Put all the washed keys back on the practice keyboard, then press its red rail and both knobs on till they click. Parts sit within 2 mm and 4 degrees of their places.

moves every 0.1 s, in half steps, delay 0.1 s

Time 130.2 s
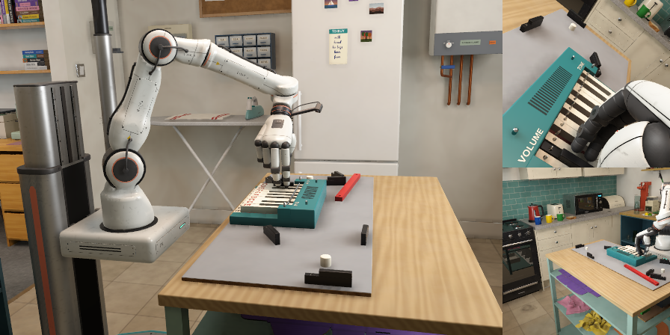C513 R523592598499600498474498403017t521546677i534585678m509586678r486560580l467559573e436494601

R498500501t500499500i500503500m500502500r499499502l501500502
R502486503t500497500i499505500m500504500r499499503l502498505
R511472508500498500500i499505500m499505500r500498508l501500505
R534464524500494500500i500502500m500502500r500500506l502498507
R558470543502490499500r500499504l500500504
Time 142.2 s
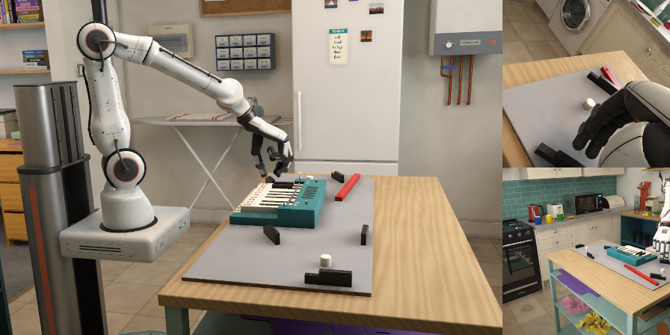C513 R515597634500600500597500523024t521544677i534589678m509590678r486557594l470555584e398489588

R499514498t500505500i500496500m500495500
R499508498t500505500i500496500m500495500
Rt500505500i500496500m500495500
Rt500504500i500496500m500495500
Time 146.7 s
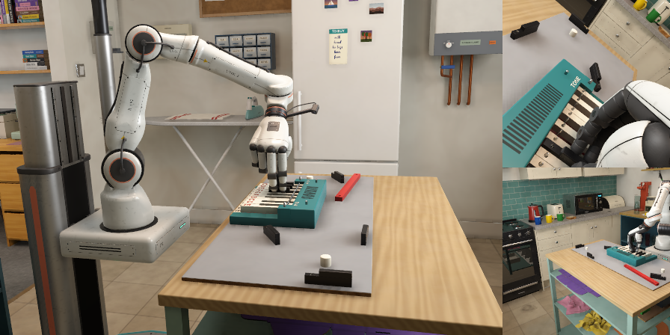C513 R519592581499600501480501402007t521553677i533582678m509581678r485561579l469560572e428491595

R497502499t500499500i500501500m500501500
Rt500498500i500502500m500502500
Rt500497500i500502500m500502500
Rt500495501i500504500m500504500
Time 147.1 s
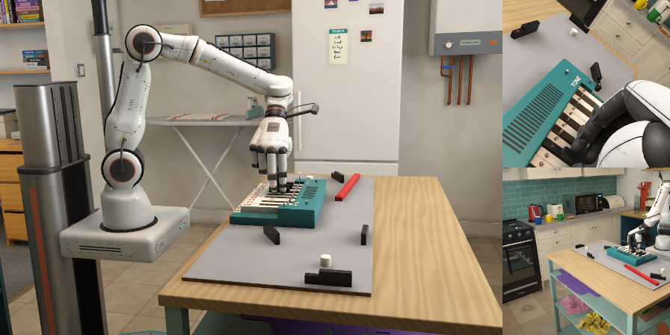C513 R519592581499600501480501402010t521552676i533584678m509583678r485561579l469560572e428491595

Rt500494501i500504500
Ri500504500m500503500
Rt500495501
Rt500495501r501500500l499500500
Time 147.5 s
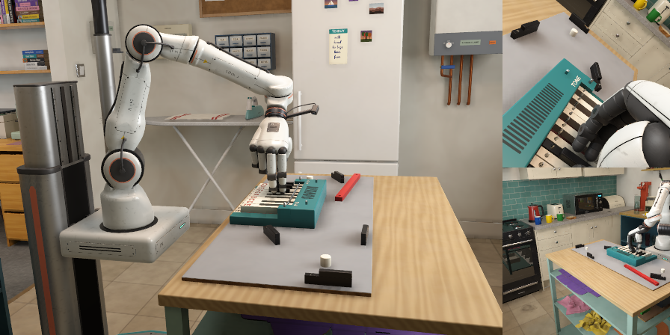C513 R519593581499600501480501402016t521550676i533588677m509586678r485561579l469560572e428491595

Rt500494501i500498500
Ri500496500
R500498500t500489501i500501500m500504500r500499502l501498503
R501486497500498500500t500488501m500505500r500496505l501499504
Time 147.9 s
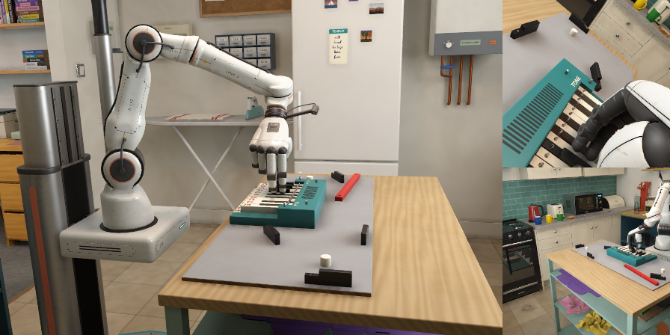C513 R519592581499600501480501402017t521548676i533586678m509588678r486561580l468559573e428491595

R507470487500492500500t501489501m500502500r499497509l502497507
R521464461500478500500t500501500i500501501r499499506l502496506
R539470435500462500500t500505500r500500503l502497505
R550482417500452500500r500500503l501499504
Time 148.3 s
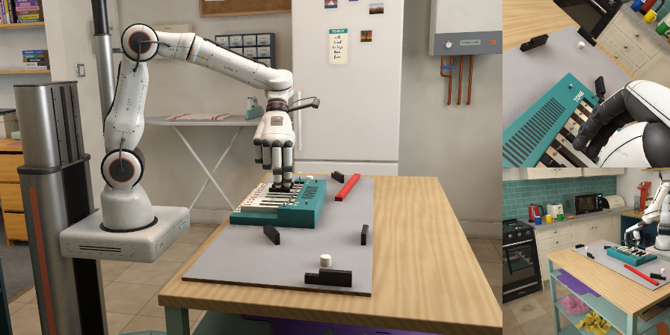C513 R524586573498600501497501400027t521541677i533589678m509590678r486558588l470555580e425490593

R556490407499446498500
R559494401500442496500r500500503l500500502
R557496402500442496500r500500503l500501502
R558496399499442494500r500500503
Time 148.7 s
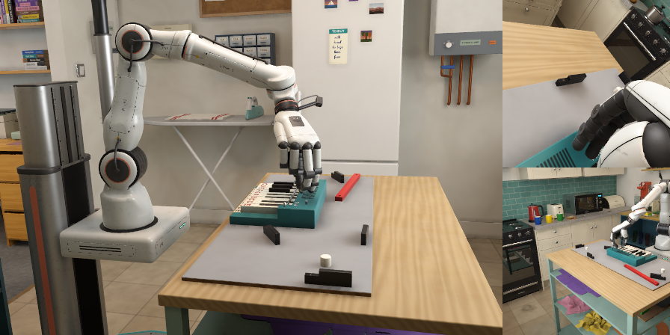C513 R537586553496600501539503408025t521543677i533589678m509590678r486557591l470555584e425490589

R558496399499444494500
R552498409499450494500
R547498421498454492500
R542498424498456492500
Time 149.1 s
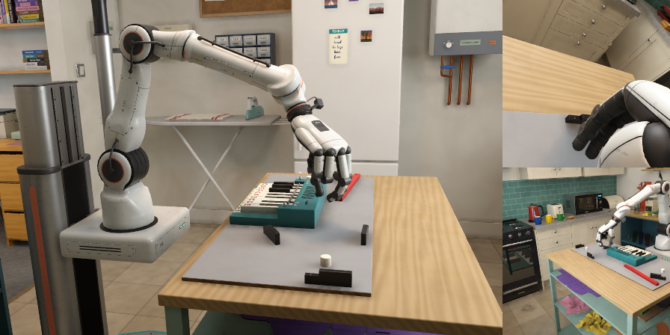C513 R549586533497600501572503430025t521543677i533589678m509590678r486558593l470556585e431492583

R540498427499460494500
R538500433499464494500
R538504433500464496500
R538510433500464496500
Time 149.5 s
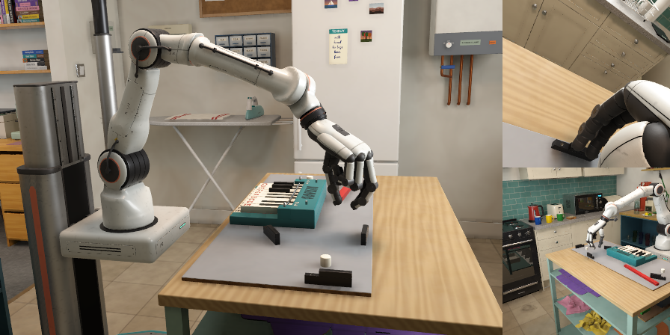C513 R559586518498600500589502455025t521543677i533589678m509590678r486558593l470556585e440496574

R534518442502468495500
R520526461502480495500
R508524482500490496500
R502512495
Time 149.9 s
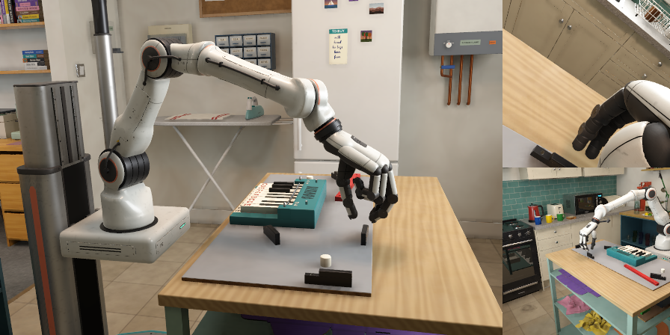C513 R564591509499600500596501471025t521543677i533589678m509590678r486558593l470556585e447502566

hold
hold
hold
hold
hold
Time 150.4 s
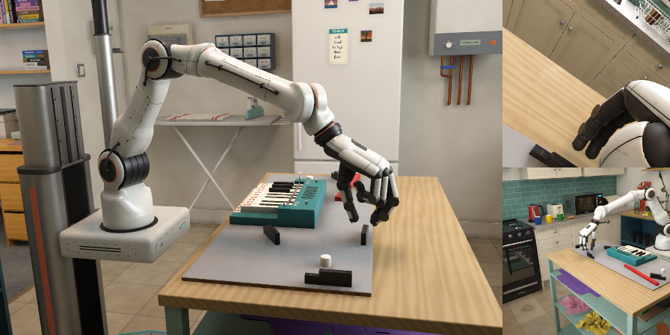C513 R564592509500600500596500471025t521543677i533589678m509590678r486558593l470556585e447502566

R499498503
R500498504
hold
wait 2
R497512502
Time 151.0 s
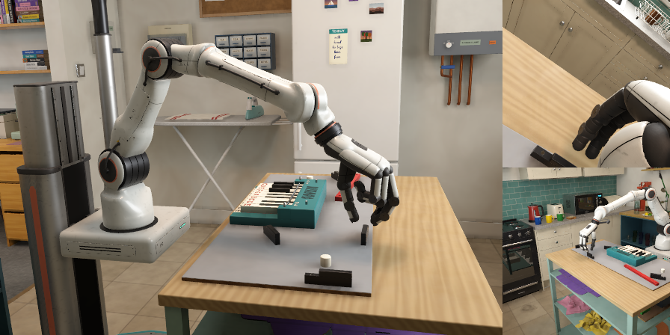C513 R565592510500600500596500471025t521543677i533589678m509590678r486558593l470556585e447502566

R497528504
R499534503
R499526503t500505500i500496500m500497500
R498514501t500507500i500494500m500495500
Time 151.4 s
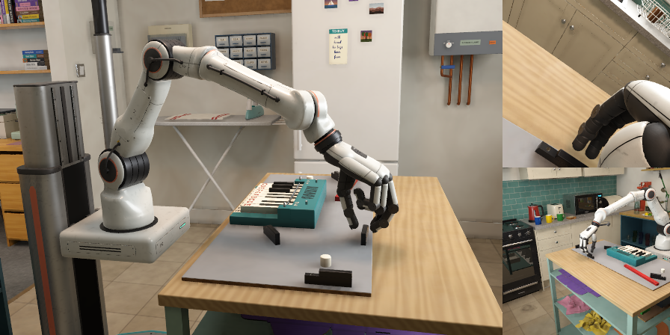C513 R565597510500600500596500471025t521543677i533589678m509590678r486558593l470556585e448503565

Ri500494500m500495500
Rt500507500i500493500m500495500
R498498501t500506500i500494500m500495500
Rt500506499i500493499m500495500
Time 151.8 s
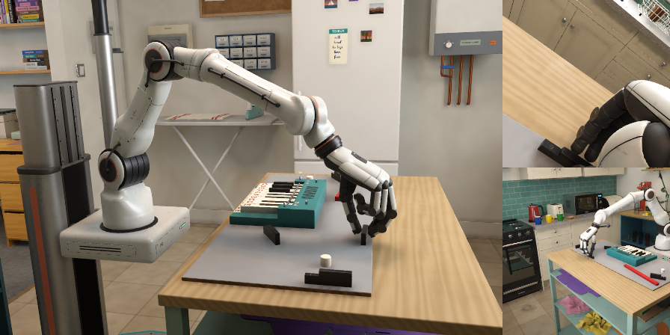C513 R565599510500600500596500471010t521551677i534581679m509583678r486558593l470556585e448503565

Rt500501499i500499499m500495500
Rt500506498i499496498m500499499
Rt501511497i499495498m500498498r500500498l501500498
Rt501515496i499493498m500497498r500500496l501500496
